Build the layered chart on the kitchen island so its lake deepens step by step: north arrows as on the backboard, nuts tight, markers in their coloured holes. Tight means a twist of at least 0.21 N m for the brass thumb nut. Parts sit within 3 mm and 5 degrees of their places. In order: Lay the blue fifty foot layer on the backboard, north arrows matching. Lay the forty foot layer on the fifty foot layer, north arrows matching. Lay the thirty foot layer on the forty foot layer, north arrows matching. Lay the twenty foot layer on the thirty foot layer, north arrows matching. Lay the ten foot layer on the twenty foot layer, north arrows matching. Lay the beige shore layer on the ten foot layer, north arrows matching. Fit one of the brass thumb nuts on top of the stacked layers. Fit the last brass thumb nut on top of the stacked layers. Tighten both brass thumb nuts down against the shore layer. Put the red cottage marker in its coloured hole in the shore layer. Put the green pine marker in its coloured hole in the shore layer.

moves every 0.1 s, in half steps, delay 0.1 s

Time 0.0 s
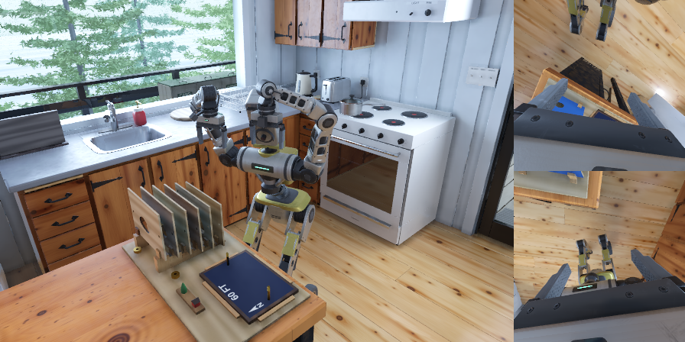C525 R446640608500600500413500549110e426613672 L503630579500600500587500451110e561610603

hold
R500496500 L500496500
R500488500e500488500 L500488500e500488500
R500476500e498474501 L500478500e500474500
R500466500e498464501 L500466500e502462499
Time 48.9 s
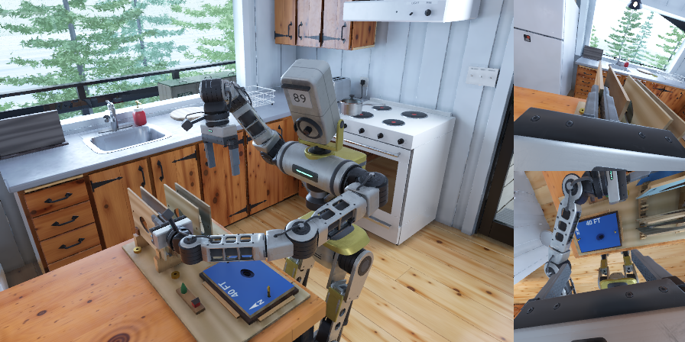C525 R471610480506599488437514576110e473576556 L415650487436500577577500564006e522648450

L500464500
L500456500e501470494
L500460500
L502474499
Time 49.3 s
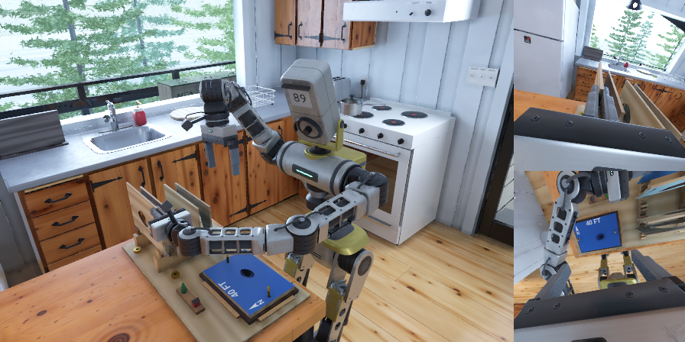C525 R471610480506599488437514576110e473576556 L415643487436501577577500564006e522644449

L502490499
hold
L500498500
L502498496
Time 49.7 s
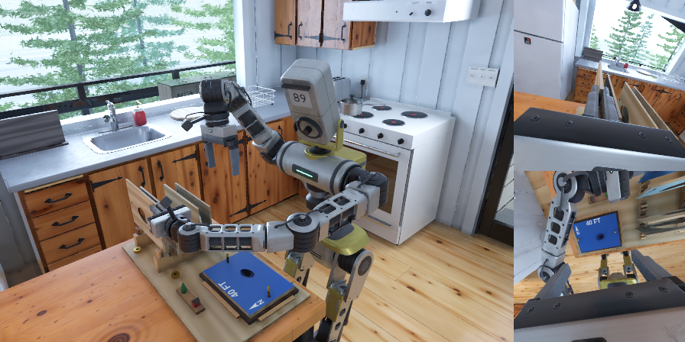C525 R471610480506599488437514576110e473576556 L415641487436500577577500564006e522642449

L522498475
L542498449
L562500425
L573500412501500502500
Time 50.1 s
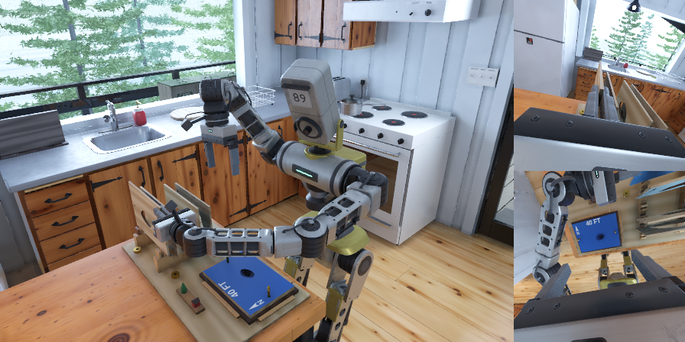C525 R471610480506599488437514576110e473576556 L421641480436500577577500564006e527642444

L577500407
L578498409e573496451
L578496409
L577496407503500500500
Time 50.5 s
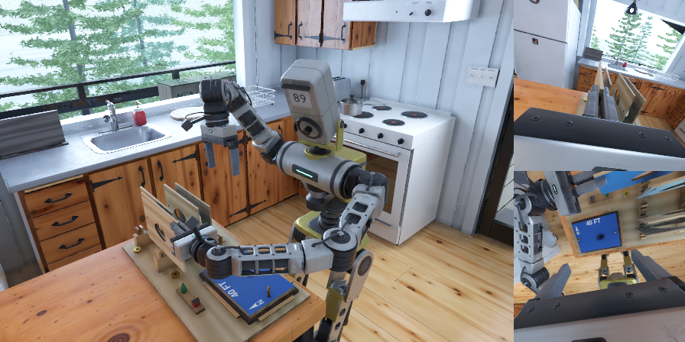C525 R471610480506599488437514576110e473576556 L438641459436500577577500564006e543643431

L579502411505500497500
L579506418510500490500
L574512441521500478500
L565520467530500467500
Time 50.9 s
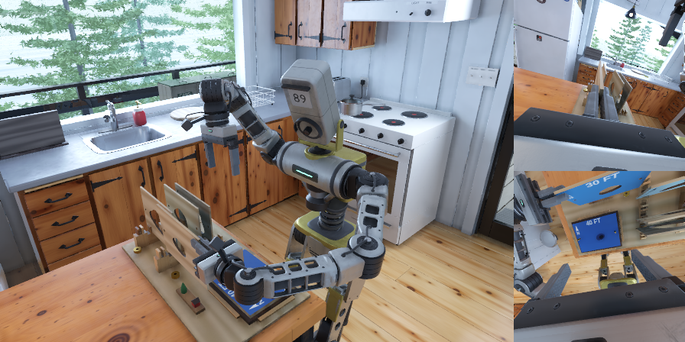C525 R471610480506599488437514576110e473577556 L456642441436500577576492564006e557643425

L557526487535500459500
L550526495535502459500e550496492
L545528498535502459500e541492493
L542532500535500459500
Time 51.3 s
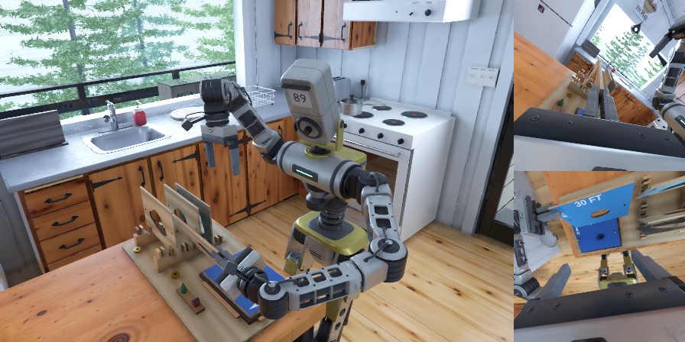C525 R471610480506599488437514576110e473576556 L468647438436500577569454556006e569643422

L538538503535500459500
L537542504534500462500
L534546503534500462500
L531550503533500463500
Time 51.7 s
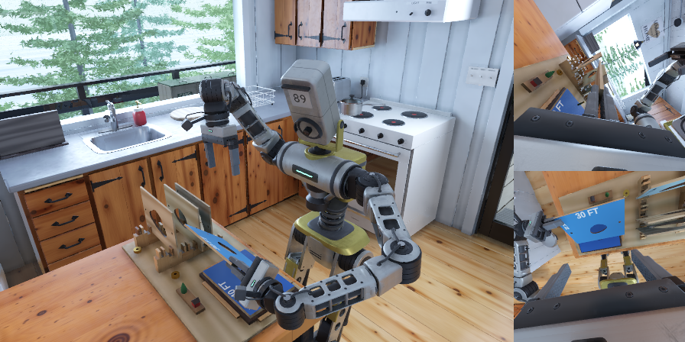C525 R471610480506599488437514576110e473577556 L476656438436499577549423540006e577644421

L528556505533500463500
L526560506531500461500
L523562506531502461500
L522560504531502464500e505510504
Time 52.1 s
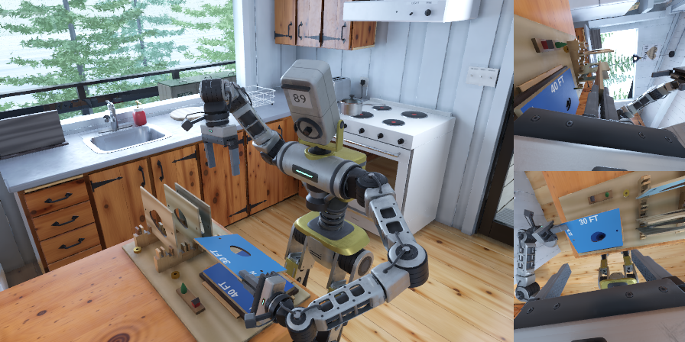C525 R471610480506599488437514576110e473577556 L482669439436500577523405519006e582647421

L518556505525500470500e498506501
L511548502518500480500e494510502
L504542502512500486500e490518502
L501536502508500490500
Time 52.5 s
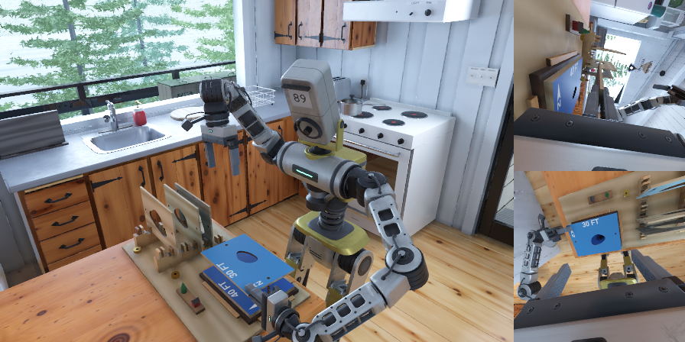C525 R471610480506599488437514576110e473577556 L486681440436499577504400502006e581649421

L500520500504500495500
hold
L500500500
hold
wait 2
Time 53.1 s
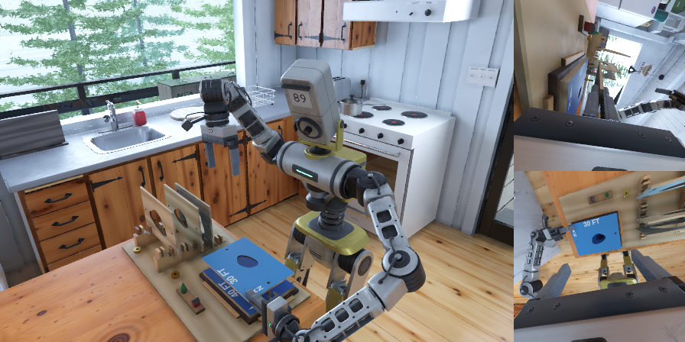C525 R471610480506599488437514576110e473576556 L486685440436500577500400500006e580651422

hold
L500504500503500500500
L499508498
L497510500
L498508501
L500510500
